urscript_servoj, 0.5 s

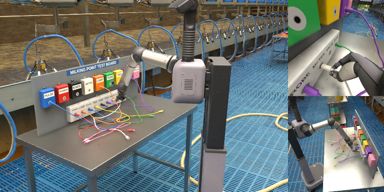R joints 109 18 -21 79 95 19 17, 520 -494 874, 62 -18 -77, -50 -84 -20, 0, tips 11 31 104, 14 43 105, 5 37 53, -8 36 48. Torso joints 821. Base. Camera 120 1473 1530, 10 -95 -30, -99 -10 0
servoj([1.8981, 0.3170, -0.3593, 1.3827, 1.6561, 0.3360, 0.2987])
rq_move(255)
set_thumb([0.011, 0.031, 0.104])
set_index([0.014, 0.043, 0.105])
set_middle([0.005, 0.037, 0.053])
set_ring([-0.008, 0.036, 0.048])
set_torso([0.821])
set_base([0.000, 0.000, 0.0000])

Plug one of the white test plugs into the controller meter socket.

servoj([1.8786, 0.2691, -0.4187, 1.4007, 1.6059, 0.2724, 0.4106])
set_thumb([0.015, 0.048, 0.097])
set_index([0.017, 0.026, 0.096])
set_torso([0.822])
set_base([0.001, 0.000, 0.0012])
